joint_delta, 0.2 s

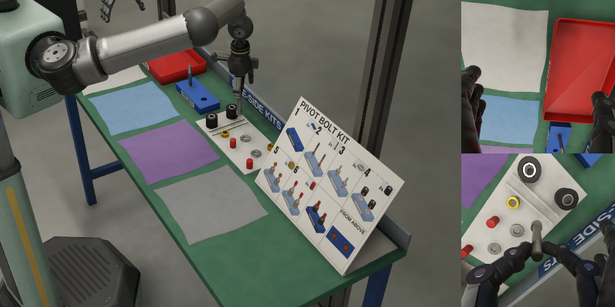R joints 111 37 -122 80 -73 19 97, 612 -308 153, 1 1 -100, 83 56 1, 8, tips 0 -15 144, 23 78 145, 0 10 146, -23 78 144. L joints 121 36 -127 84 -76 27 -58, 597 301 221, -1 0 -100, 98 -20 -1, 126, tips 0 76 145, 23 -74 147, 0 -74 147, -23 -74 147. Torso joints 743. Base. Camera -494 -1448 1224, 52 56 -64, 73 -68 0

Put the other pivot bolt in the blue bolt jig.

R500471517500485505526492t500514494i500499500m500477489r500500500 L500500500499500500500500
